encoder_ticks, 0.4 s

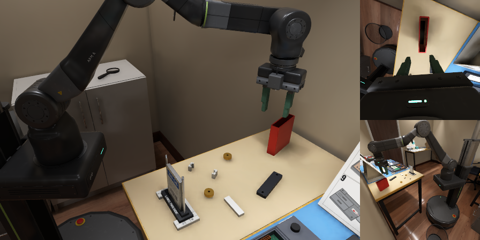R joints -2 53 45 0 82 132, 725 -41 154, 0 0 -100, 77 -64 0, 50. Torso joints 450. Base. Camera 472 -680 504, -2 86 -51, 100 0 -4
2024,2650,2565,2046,2980,3546,50,450,0,0,2048

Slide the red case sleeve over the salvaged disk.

1998,2721,2445,2044,3022,3653,50,450,0,0,2048
